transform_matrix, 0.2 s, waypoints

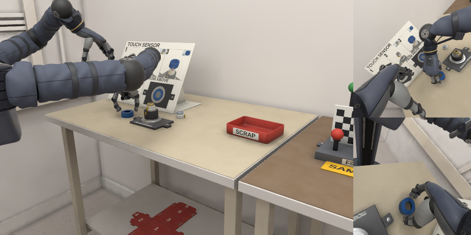R 525 59 884, 0 0 -100, -69 72 0, 55, tips 15 12 124, 24 81 125, 6 82 125, -10 40 66, -22 39 60. L 458 144 1062, 0 0 -100, -100 0 0, 96, tips 15 12 123, 21 -106 124, 4 -106 125, -13 -107 122, -28 -104 102. Base. Camera 30 -1017 1209, 53 79 -30, 82 -57 -3
right matrix: -0.719 -0.695 0.001 0.525 -0.695 0.719 -0.003 0.059 0.001 -0.003 -1.000 0.884; gripper: 0.055; thumb: 0.015 0.012 0.124; index: 0.024 0.081 0.125; middle: 0.006 0.082 0.125; ring: -0.010 0.040 0.066; little: -0.022 0.039 0.060
left matrix: 0.000 -1.000 -0.001 0.458 -1.000 0.000 0.000 0.144 0.000 0.001 -1.000 1.062; gripper: 0.096; thumb: 0.015 0.012 0.123; index: 0.021 -0.106 0.124; middle: 0.004 -0.106 0.125; ring: -0.013 -0.107 0.122; little: -0.028 -0.104 0.102
base: 0.000 0.000 0.000

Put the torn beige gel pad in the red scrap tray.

right matrix: -0.719 -0.695 0.001 0.528 -0.695 0.719 -0.002 0.043 0.001 -0.003 -1.000 0.924; gripper: 0.048; thumb: 0.015 0.017 0.124; index: 0.024 0.077 0.125; middle: 0.006 0.078 0.125
